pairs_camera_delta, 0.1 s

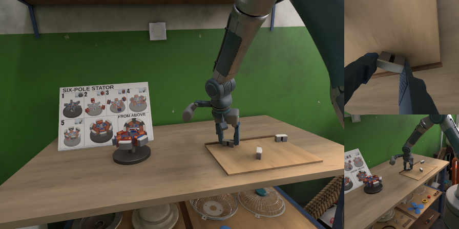R 210 105 748, 20 81 55, -90 -8 43, 43. Base. Camera 344, -5 -96 -27

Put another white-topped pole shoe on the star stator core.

position x=-1 y=-24 z=-6 rotation rx=+0.1 ry=+0.0 rz=+0.0 grip=-10 | base forward=+0 left=+0 turn_left=+0.0
